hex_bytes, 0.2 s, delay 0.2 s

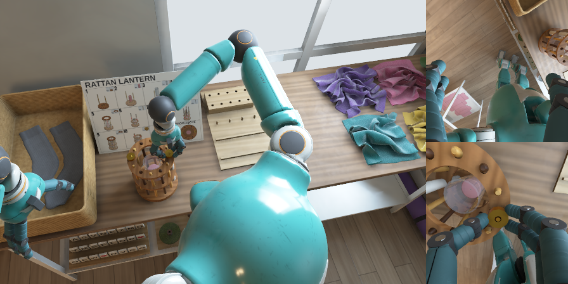R -111 939 528, 0 100 0, 92 0 38, 19, tips 0 -19 146, 12 18 147, -12 17 147. L -317 666 219, 0 100 1, 39 -1 92, 126, tips 0 75 145, 12 -74 147, -12 -74 147. Base. Camera 1162, 3 85 52, 100 -4 0

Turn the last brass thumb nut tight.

8077FB801806801D02F78800800800800800800800800800800800800800800800000800800800800800800800800800800800800
